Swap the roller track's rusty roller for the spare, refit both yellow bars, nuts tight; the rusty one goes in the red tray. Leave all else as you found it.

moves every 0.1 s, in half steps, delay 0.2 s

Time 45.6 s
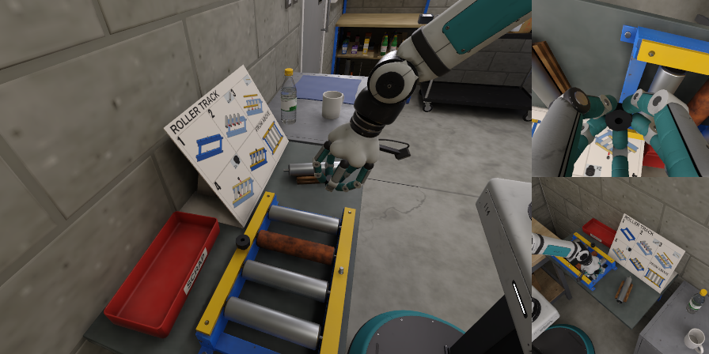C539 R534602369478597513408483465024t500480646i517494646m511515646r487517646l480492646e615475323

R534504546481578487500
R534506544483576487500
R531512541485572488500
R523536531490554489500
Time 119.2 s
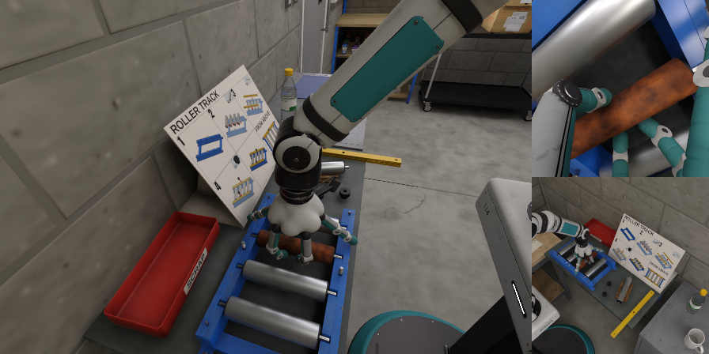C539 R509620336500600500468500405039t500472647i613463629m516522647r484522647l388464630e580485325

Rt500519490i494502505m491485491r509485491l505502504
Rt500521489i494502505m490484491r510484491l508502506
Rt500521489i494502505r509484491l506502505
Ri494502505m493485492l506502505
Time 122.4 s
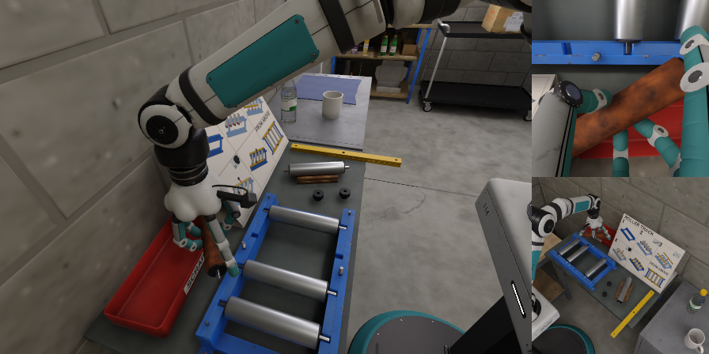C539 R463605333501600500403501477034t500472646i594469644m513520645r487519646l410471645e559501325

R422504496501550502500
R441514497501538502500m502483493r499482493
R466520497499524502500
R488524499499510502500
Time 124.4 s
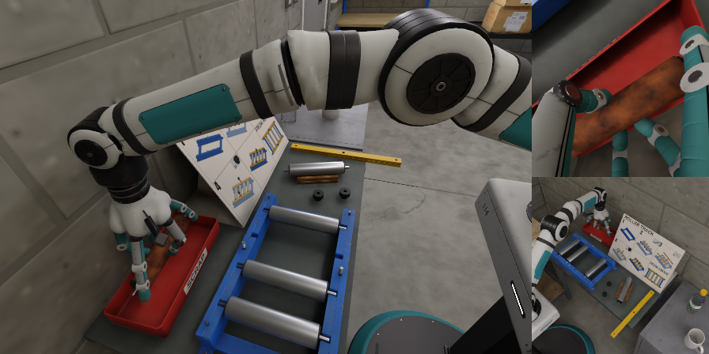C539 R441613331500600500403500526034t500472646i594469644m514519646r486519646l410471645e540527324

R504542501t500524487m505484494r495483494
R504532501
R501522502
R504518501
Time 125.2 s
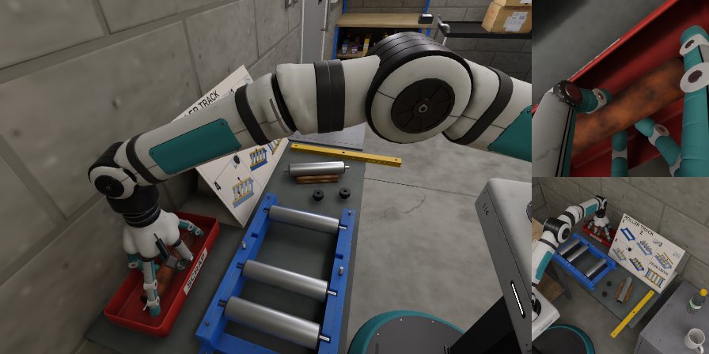C539 R441625331500600500404500526035t500472646i594469644m515519646r485519646l410471645e538532325

Rt500513495m500493498r501493498
Rt500501500m500499500r500499500
Rt500499500m501500500r499500500
R504498501m501500500r499500500
Rt500500499m502500500r498500500
R502492501m502501500r498501500
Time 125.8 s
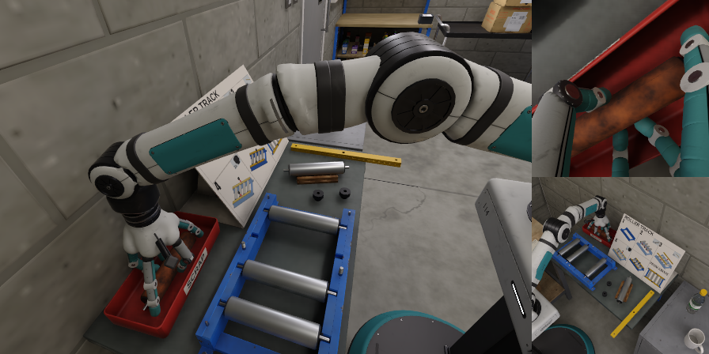C539 R441625331500600500404500526037t500470647i594469644m514520646r486520646l410471645e538532325

R502476501t500497499m503503499r497503499
R504456501t500496499r497503499
R506430502t500497500i504499497m503504500r497504500l495498497
R509414504499502502500t500500501i511497493m502503501l487496492
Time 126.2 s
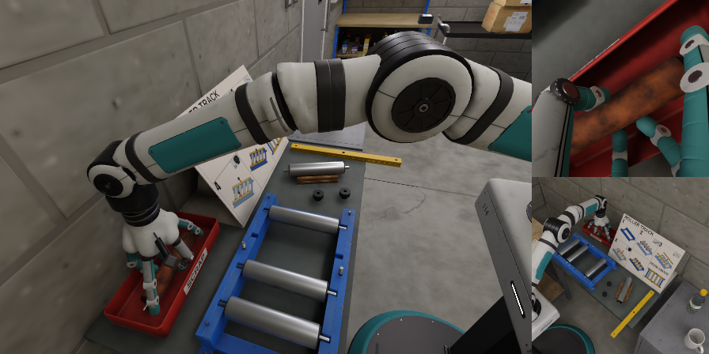C539 R441622331500600500404500526043t500467646i594469644m517522645r483522646l410471645e539530324

R524418512500506506500t500502501i515495490m501503501r499503501l487496492
R544438522501512511500l487496491
R560462530500518515500i508497493l489496491
R571480535500520516500i506498494l491497493
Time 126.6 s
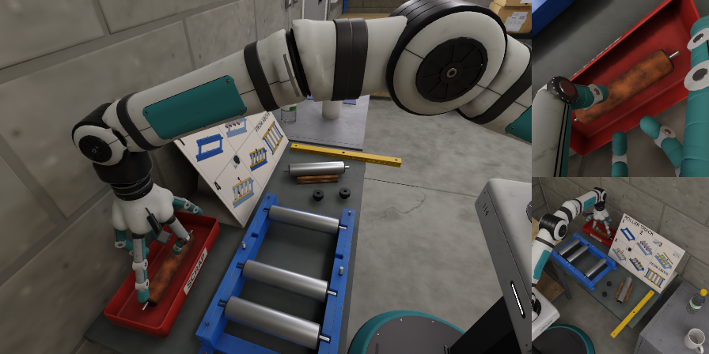C539 R444606333497600500404497529049t500467647i606466636m519526646r481526646l398467638e547515325

R579490537499520518500i504499497
R588494542501524521500i504499496
R596494546500526523500
R599494547500526525500i502499498l500500499
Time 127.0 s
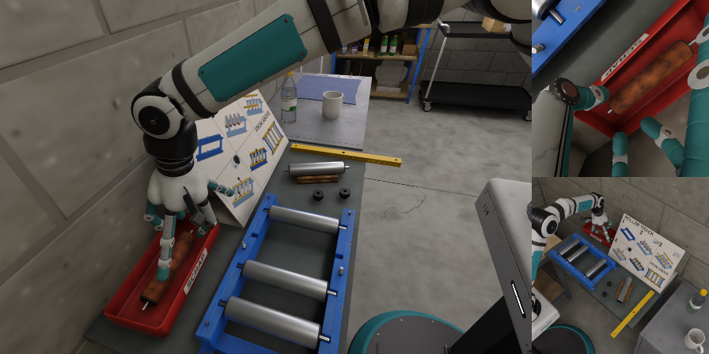C539 R459603340483599502411484543049t500468647i610464632m519526646r481526646l388464630e564496327

R599494547502526525500
R601496547502526525500
R601496549500526523500
R598496550501528521500l500500501
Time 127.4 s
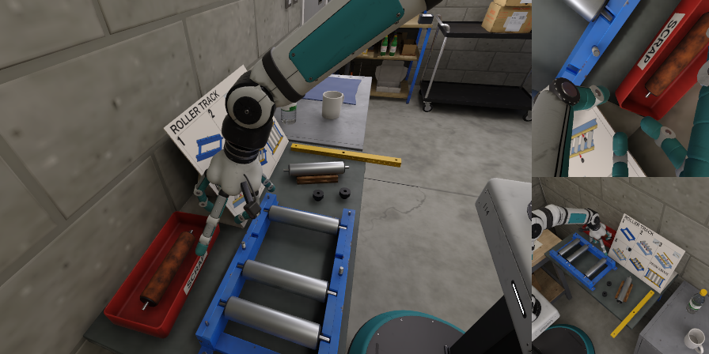C539 R476602349468594507424470558049t500468647i613463629m519526646r481526646l388464630e580485327

R592498553500528516500l499500500
R586498559497528510500
R577498568496530501500
R569500576492534492500l499499499
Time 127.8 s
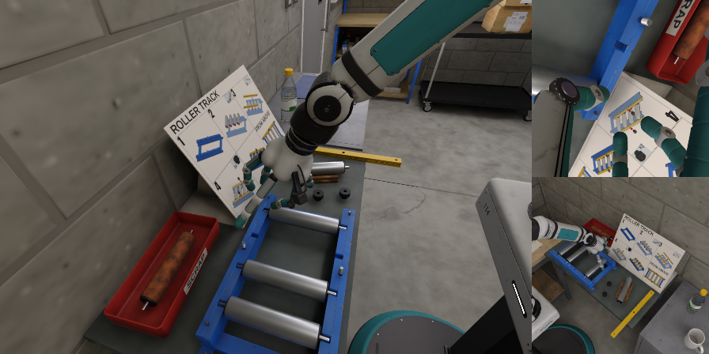C539 R499601361455588516445459573049t500468647i613463629m519526646r481526646l387463629e600478326

R561502584488536484500
R555504591483536477500
R550504596480536472500l500500499
R547504599478538472500
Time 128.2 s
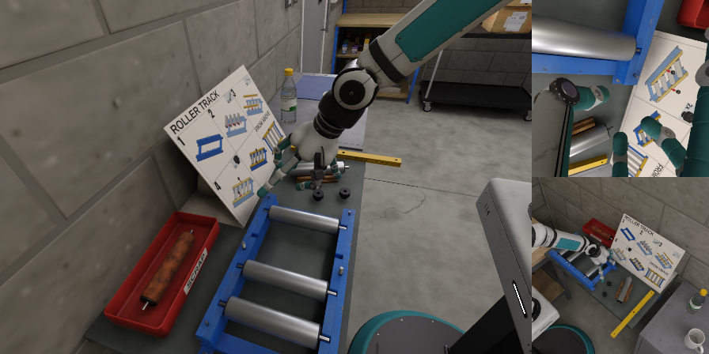C539 R513601378465592519463468587049t500468647i613463629m519526646r481526646l387463629e602478330

R547504599476538471500
R548506595476538471500l499500500
R542512583479534476500l500500501
R532524560486524484500l500500501
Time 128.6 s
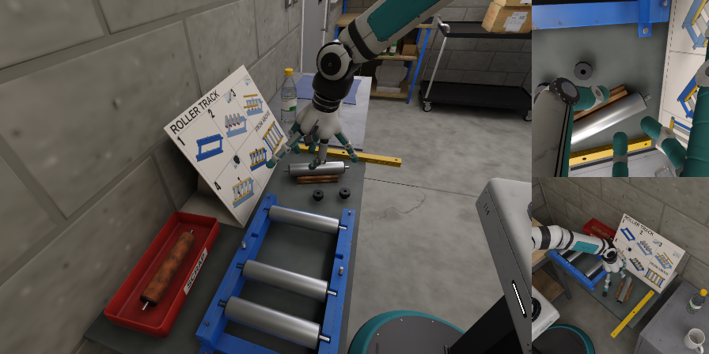C539 R523603395485598511481487597049t500468647i613463629m519526646r481526646l388463629e597480338

R520530534492514490500
R511530515
R503524505501502498500l499500499
hold
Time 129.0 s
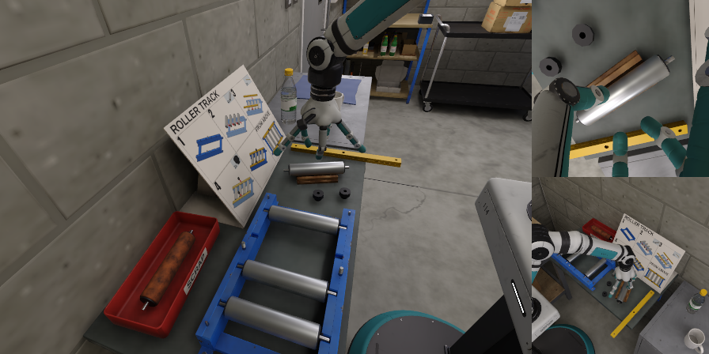C539 R530608409500600500500500600049t500468647i613463629m519526646r481526646l388464630e589487351

R501502498
hold
Rl498499498
hold
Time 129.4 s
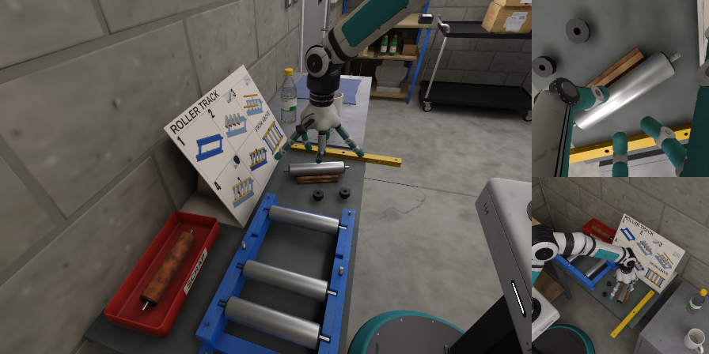C539 R530611409500600500500500600049t500468647i613463629m519526646r481526646l389464631e588488351

hold
R501498498l500500499
hold
Rl499500499
Rl498499498
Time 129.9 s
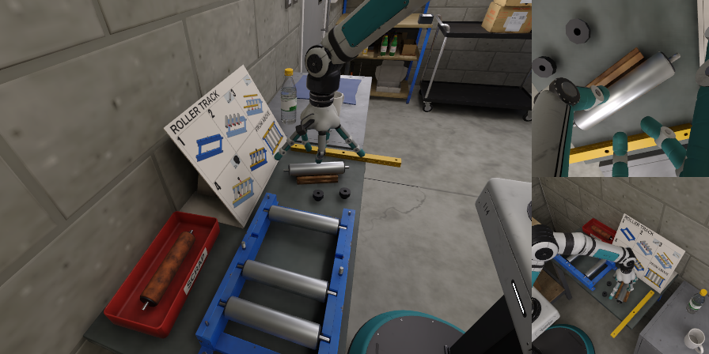C539 R530611409500600500500500600049t500468647i613463629m519526646r481526646l388464630e588488351

hold
R502500499l497499497
R504508501500498500500
R505520505500496500500
R505532505
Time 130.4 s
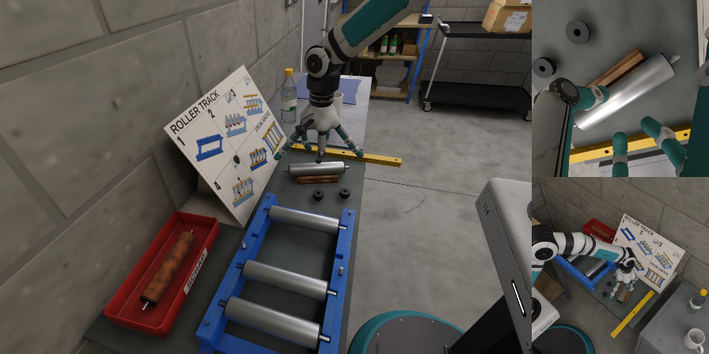C539 R530611409500600500500500600049t500468647i613463629m519526646r481526646l389464631e588488352

R503540503
R502540501
R502532501
R502524499
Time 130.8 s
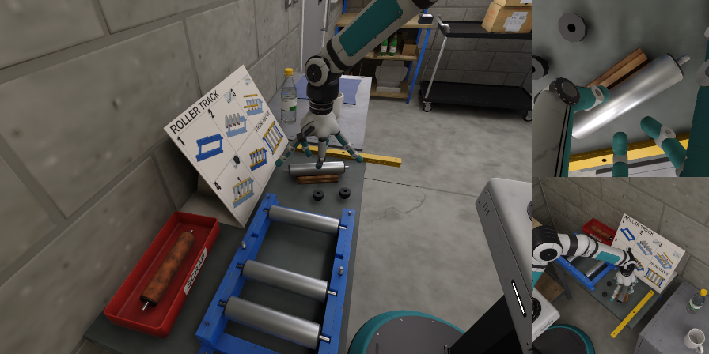C539 R531619410500600500498500600049t500468647i613463629m519526646r481526646l389464631e585491355

R502520499
R502512499
hold
hold
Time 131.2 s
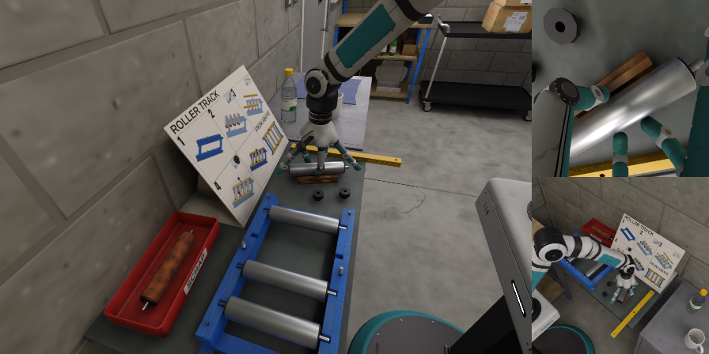C539 R531624410500600500498500600049t500468647i613463629m519526646r481526646l389464631e583493357

Rt500501500r500499500
Rt500505500m498497500r503497500
Rt500508500m496494500r505494500
Rt500505500m494492500r506492500
Rt500501500m497496500r500499500
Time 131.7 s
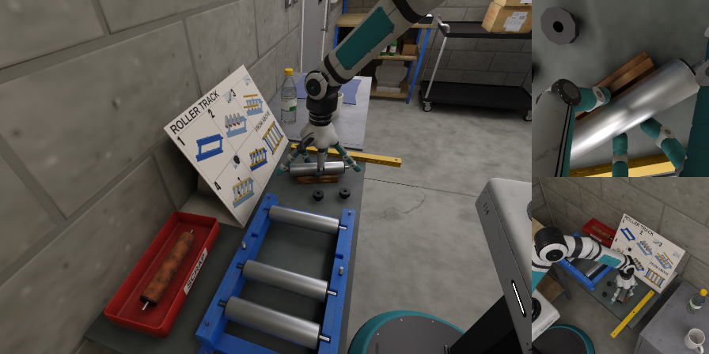C539 R531624410500600500498500600042t500472647i613463629m517524646r483524647l389464631e583493357

Rt500508496i499501501m498496497r502495497l499500499
Rt500517492i496502503m495491495r506490494l502501502
Rt500524487i494502505m491486491r510484490l505502504
Rt500522488i494502505m492485491r509484491l507502505
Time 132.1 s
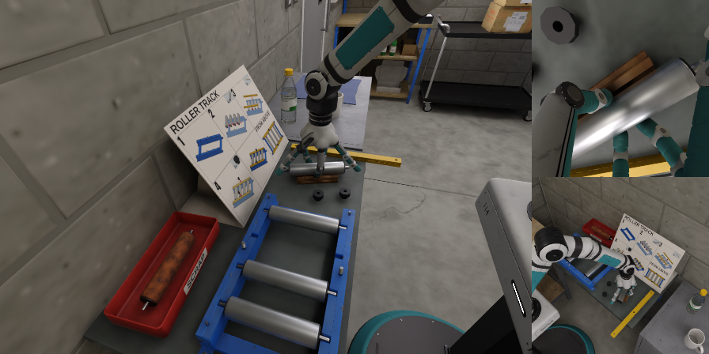C539 R531624410500600500498500600038t500473647i612464630m515522646r485522647l389464631e583493357

Ri494502505m492484491r508483491l506502505
Ri494502505m493484492l506502504
Rt500522488i494502504m494484492r507483492l506502504
Ri494502504l506502504
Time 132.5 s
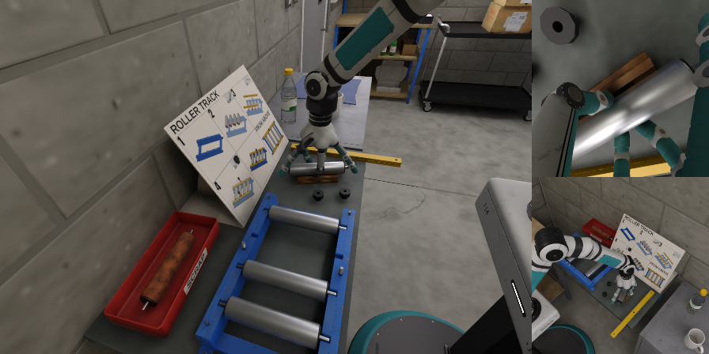C539 R531625410500600500498500600036t500474646i604466637m513522645r486522646l397467638e583493357

R500488500i493502504r506483492l507502504
R502476501i493502504
R502464499i493502504m495483493
R502454499i494502503r506482492l504501502
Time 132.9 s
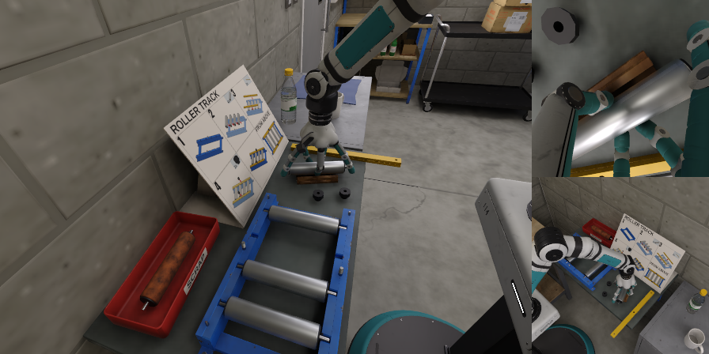C539 R530622410500600500498500600036t500474646i596469642m514522645r486522646l406469643e584492356

R501454498
R502462501
R502478501i498501501m495483491r505482491l502501501
hold
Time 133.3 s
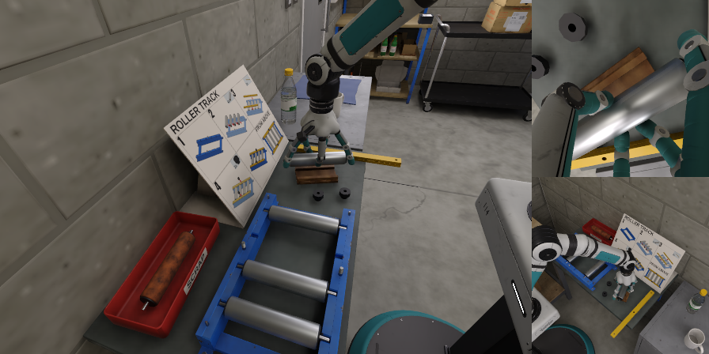C539 R531615410500600500498500600036t500474646i590471644m514522646r486522646l409470644e587489353

hold
Rm496483492l501500500
Rt500522488r504482491
Ri509497495l492497495
Ri511496494r504482492l489497494
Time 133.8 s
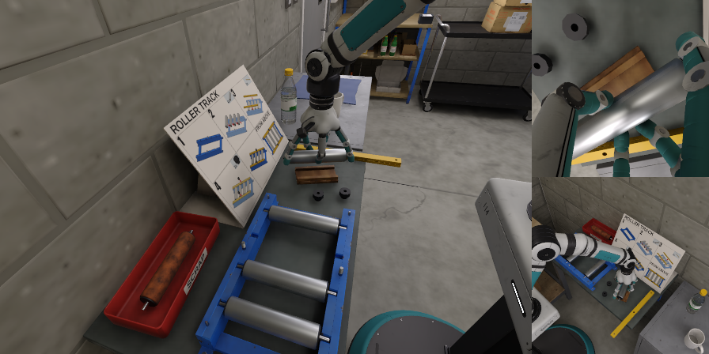C539 R531613410500600500498500600035t500474646i589471645m514521645r486522646l411471645e588489352

R502496499i511496494r504484493l489497493
Ri509497494l490497494
Ri506498495l492497494
Ri505499496l493497494
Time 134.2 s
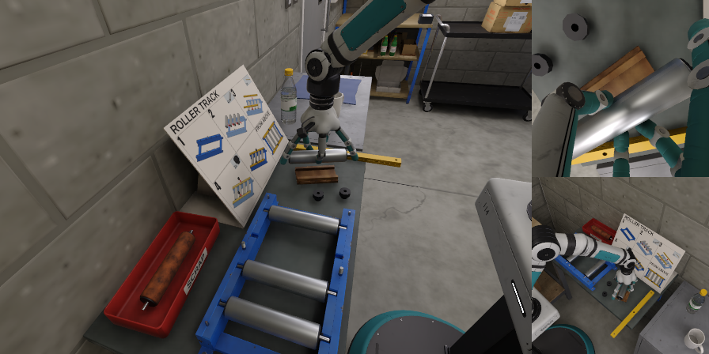C539 R531613410500600500498500600035t500474646i601467638m514521645r486522646l398467638e588489352

Ri506498495l495498495
Ri507498494l494498495
hold
hold
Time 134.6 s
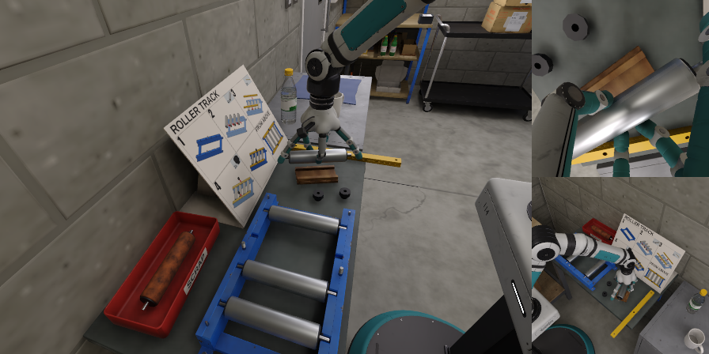C539 R531613410500600500498500600035t500474646i607465634m514521645r486522646l392465632e588489352

R501480498500498500500
R500462494500492500500
R494456474500472500500
R488464451500450500500
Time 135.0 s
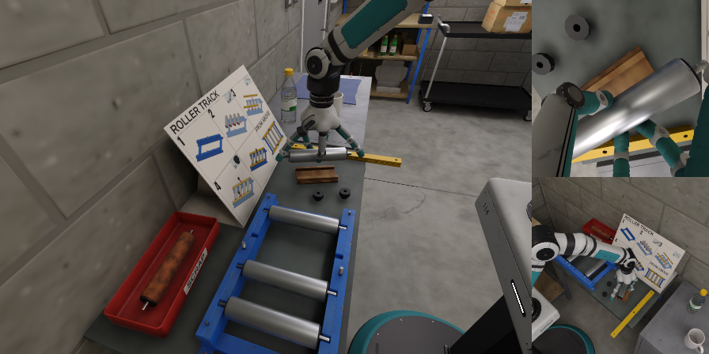C539 R530609410500600500496500600035t500474646i611464630m514521645r486522646l388463629e589487351

R481478431500428500500
R477492420500414500500
R477498415500408500500
R477498413498408499500
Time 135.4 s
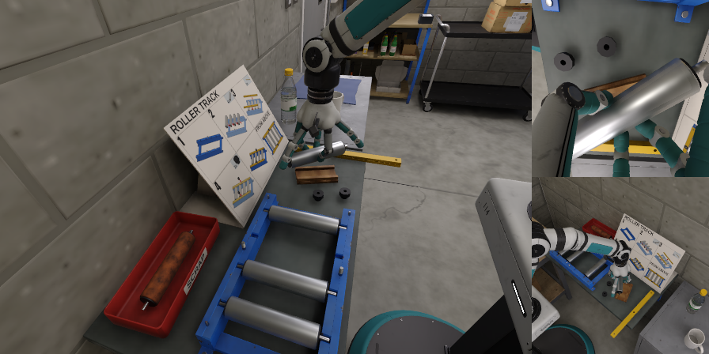C539 R527605399500600501456500590035t500474646i611464630m514521645r486522646l388463629e591484345

R477496413498408499500
R477496415498408501500
R478498416498408501500
R478498416500406500500
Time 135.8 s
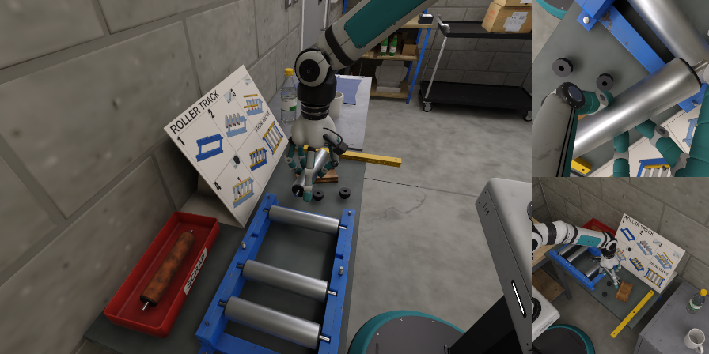C539 R521605380500600501409500541035t500474646i611464630m514521645r486522646l388463629e591482338

R477496415500406500500
R477496415498408499500
R477498415498408499500
R477498415499408502500
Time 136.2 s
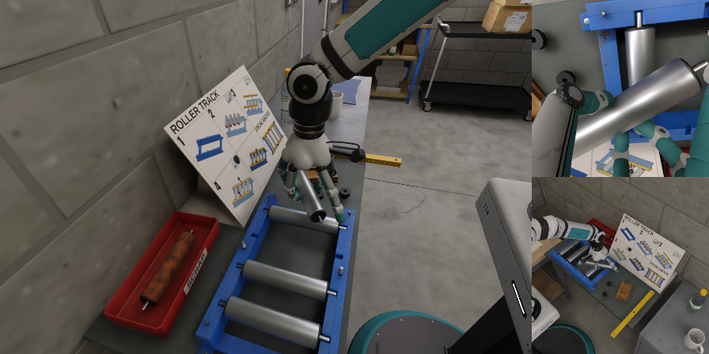C539 R516605361500600501404501472035t500474646i611464630m514521645r486522646l388463629e591481331

R478498418499410502500
R481500423498414499500
R486512443498434499500
R491526465498460501500
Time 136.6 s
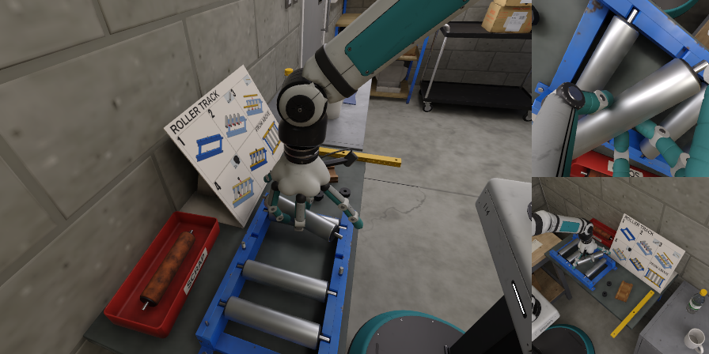C539 R510605343500600501443501418035t500474646i611464630m514521645r486522646l388463629e590481326

R498532485498482501500
R501526496500494500500
R504514501
R502502501
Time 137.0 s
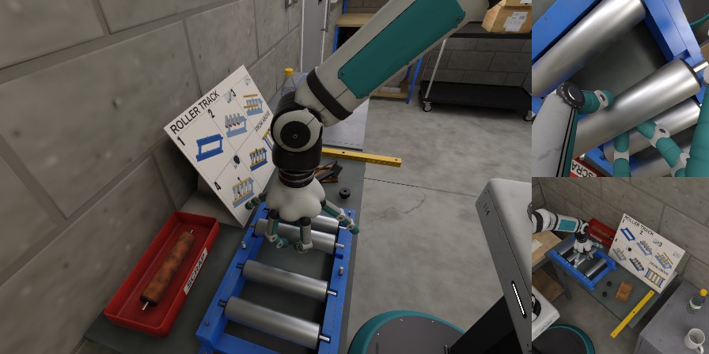C539 R508611336500600500467500405035t500474646i611464630m514521645r486522646l388463629e586482324

hold
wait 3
R503496503
hold
hold
